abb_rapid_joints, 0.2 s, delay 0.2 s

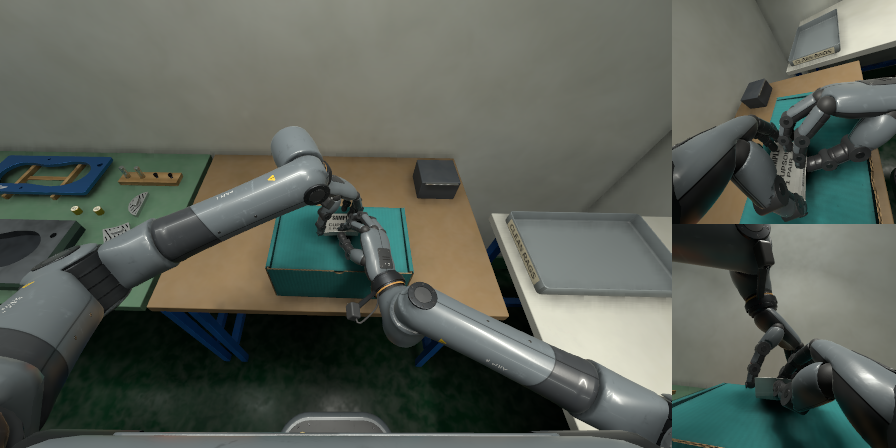R joints 7 47 -50 128 128 42 -62, 491 -18 176, 63 57 -53, 72 -20 66, 5, tips 25 49 119, 25 61 124, 6 81 125, -16 81 121. L joints 46 36 -52 107 55 -74 15, 531 -4 178, -15 11 -98, -59 79 18, 77, tips 17 0 123, 28 -93 125, 6 -96 125, -17 -93 121. Torso joints 741. Base. Head 0 52. Camera 126 -1 689, 62 0 -79, 0 -100 0
T_ROB_R: MoveAbsJ [7.0,46.8,-50.0,127.9,127.9,42.3,-62.1], vmax, fine, tool0;
T_ROB_R: g_MoveTo 4.9;
T_ROB_R: Set_thumb [25.1,49.5,118.9];
T_ROB_R: Set_index [24.8,61.0,123.7];
T_ROB_R: Set_middle [5.6,80.8,124.6];
T_ROB_R: Set_ring [-15.6,80.7,121.5];
T_ROB_L: MoveAbsJ [45.6,36.1,-52.4,107.1,55.0,-73.9,15.3], vmax, fine, tool0;
T_ROB_L: g_MoveTo 77.4;
T_ROB_L: Set_thumb [16.9,-0.2,123.3];
T_ROB_L: Set_index [27.7,-92.6,124.9];
T_ROB_L: Set_middle [5.6,-95.6,124.6];
T_ROB_L: Set_ring [-16.8,-93.4,121.2];
Set_torso [741.4];
Set_base [0.0,0.0,0.0];
Set_head [0.1,51.9];

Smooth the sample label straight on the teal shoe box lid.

T_ROB_R: MoveAbsJ [7.2,46.7,-50.1,127.7,128.1,42.2,-62.1], vmax, fine, tool0;
T_ROB_R: g_MoveTo 0.0;
T_ROB_R: Set_thumb [25.7,55.8,115.8];
T_ROB_R: Set_index [24.7,54.9,121.6];
T_ROB_R: Set_middle [5.6,80.9,124.6];
T_ROB_R: Set_ring [-15.3,80.9,121.5];
T_ROB_L: MoveAbsJ [44.5,36.1,-53.0,105.6,54.4,-72.0,13.9], vmax, fine, tool0;
T_ROB_L: g_MoveTo 76.5;
T_ROB_L: Set_thumb [17.1,-0.6,123.3];
T_ROB_L: Set_index [27.7,-92.3,125.1];
T_ROB_L: Set_middle [5.6,-93.5,124.6];
T_ROB_L: Set_ring [-17.0,-93.7,121.3];
